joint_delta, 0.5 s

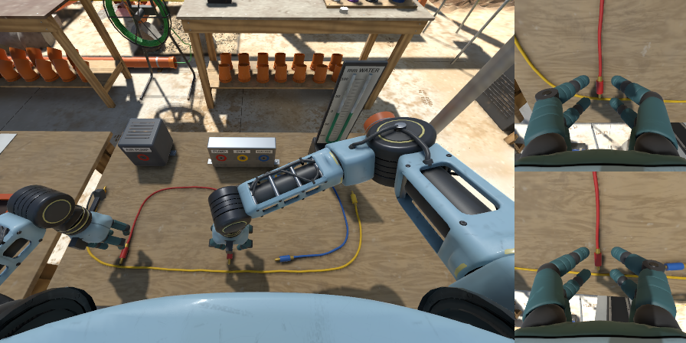R joints 76 6 -108 110 67 -73 -160, 267 71 72, 1 8 -100, -1 -100 -8, 29, tips 19 -22 131, 19 23 131, -19 23 131, -19 -23 131. L joints -47 53 27 130 56 -88 108, 268 392 71, -1 -1 -100, -1 -100 1, 29, tips 19 22 131, 19 -23 131, -19 -23 131, -19 23 131. Torso joints 798. Base. Head 0 57. Camera 122 3 644, 54 0 -84, 0 -100 0

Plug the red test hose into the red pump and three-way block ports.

R456427457389487499489500t500500500i500500500m500500500r500500500 L509496414453435587502501t500500500i500500500m500500500r500500500 B500500500
